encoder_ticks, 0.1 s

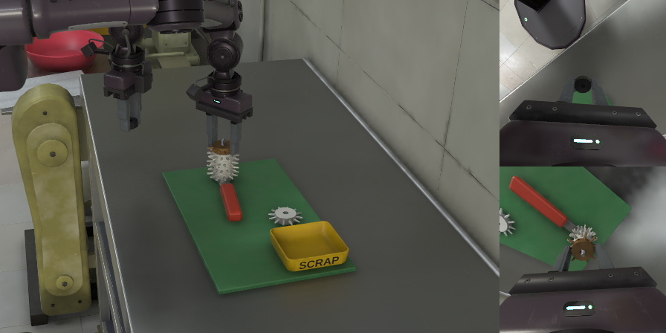R joints 93 5 -113 73 -68 10 119, 517 -2 92, 0 0 -100, -65 76 0, 45. L joints 102 22 -111 123 -70 0 149, 332 54 136, 0 0 -100, 64 77 0, 30. Torso joints 746. Base. Camera 154 -1512 872, 24 85 -47, 97 -25 3
3109,2105,758,2878,1269,2156,3400,45,3205,2301,784,3453,1247,2048,3748,30,746,0,0,2048

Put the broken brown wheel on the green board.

3121,2110,766,2887,1258,2162,3402,35,3205,2301,784,3453,1246,2048,3749,0,746,0,0,2048
